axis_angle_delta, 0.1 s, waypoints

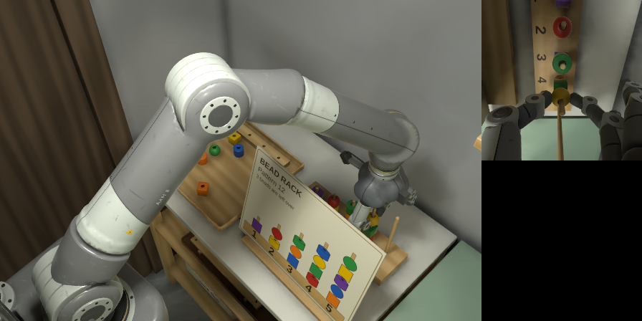R 632 -240 129, 5 -1 -100, 99 -12 5, 25, tips 0 -27 176, 30 99 175, 0 22 178, -30 95 176. Base. Camera -20 -485 1116, 45 45 -77, 67 -74 -5

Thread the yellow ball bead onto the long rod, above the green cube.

position: 0.1 0.0 -1.2; rotation: 0.18 -0.65 0.74 0.6; gripper: 1.1; thumb: 0.0 0.9 -0.3; index: 0.0 0.0 0.0; middle: 0.0 -1.5 -0.5; ring: 0.0 0.0 0.0
base: 0.1 0.0 0.0
